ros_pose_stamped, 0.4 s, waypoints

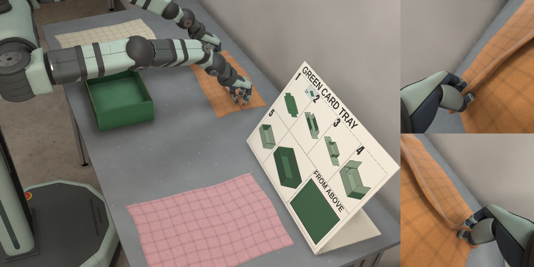R 718 -114 13, 4 0 -100, 100 8 4, 0, tips 12 29 105, 18 39 105, 3 39 106, -11 38 102. L 712 143 12, 2 -1 -100, -100 -3 -2, 0, tips 15 -39 100, 17 -50 104, 3 -50 104, -10 -47 103. Base. Camera 187 -1219 982, 25 69 -68, 95 -32 2
right_pose: {position: {x: 0.7176, y: -0.1143, z: 0.0133}, orientation: {x: 0.679, y: 0.734, z: 0.013, w: 0.012}}
right_gripper: {position: 0.0000}
right_thumb: {thumb_x: 0.0123, thumb_y: 0.0289, thumb_z: 0.1049}
right_index: {index_x: 0.0185, index_y: 0.0393, index_z: 0.1045}
right_middle: {middle_x: 0.0031, middle_y: 0.0389, middle_z: 0.1056}
right_ring: {ring_x: -0.0108, ring_y: 0.0382, ring_z: 0.1022}
left_pose: {position: {x: 0.7118, y: 0.1432, z: 0.0116}, orientation: {x: -0.717, y: 0.697, z: -0.008, w: 0.004}}
left_gripper: {position: 0.0000}
left_thumb: {thumb_x: 0.0147, thumb_y: -0.0394, thumb_z: 0.0996}
left_index: {index_x: 0.0174, index_y: -0.0498, index_z: 0.1044}
left_middle: {middle_x: 0.0031, middle_y: -0.0496, middle_z: 0.1042}
left_ring: {ring_x: -0.0101, ring_y: -0.0474, ring_z: 0.1027}
base: {forward: 0.0000, left: 0.0000, turn_left: 0.000}

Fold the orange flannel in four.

right_pose: {position: {x: 0.7176, y: -0.1144, z: 0.0164}, orientation: {x: 0.679, y: 0.734, z: 0.011, w: 0.011}}
right_thumb: {thumb_x: 0.0165, thumb_y: 0.0586, thumb_z: 0.0912}
right_index: {index_x: 0.0147, index_y: 0.0229, index_z: 0.0954}
right_middle: {middle_x: 0.0041, middle_y: 0.0293, middle_z: 0.1007}
right_ring: {ring_x: -0.0106, ring_y: 0.0376, ring_z: 0.1025}
left_pose: {position: {x: 0.7105, y: 0.1436, z: 0.0145}, orientation: {x: -0.717, y: 0.697, z: -0.004, w: 0.000}}
left_thumb: {thumb_x: 0.0156, thumb_y: -0.0533, thumb_z: 0.0934}
left_index: {index_x: 0.0167, index_y: -0.0354, index_z: 0.0990}
left_middle: {middle_x: 0.0042, middle_y: -0.0420, middle_z: 0.1012}
left_ring: {ring_x: -0.0101, ring_y: -0.0448, ring_z: 0.1021}
base: {forward: -0.0001, left: 0.0000, turn_left: 0.000}
